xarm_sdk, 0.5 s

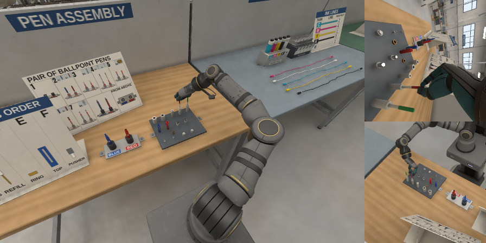R 557 -130 114, 52 9 -85, 0 99 10, 0, tips 13 32 104, 13 48 105, 6 37 62. Base. Camera 11 123 614, 60 -29 -74, -44 -90 0
arm.set_servo_cartesian([556.8, -130.3, 114.3, 173.0, 30.9, 176.1])
arm.set_gripper_position(0)
arm.move_thumb(12.9, 32.0, 104.1)
arm.move_index(13.3, 48.3, 105.1)
arm.move_middle(5.5, 36.5, 61.9)
base.move(0.0, 0.0, 0.0)

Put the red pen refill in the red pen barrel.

arm.set_servo_cartesian([556.7, -125.4, 162.4, 173.0, 30.9, 176.1])
arm.set_gripper_position(4)
arm.move_thumb(12.9, 33.6, 103.4)
arm.move_index(13.1, 47.0, 104.3)
arm.move_middle(5.5, 36.9, 59.1)
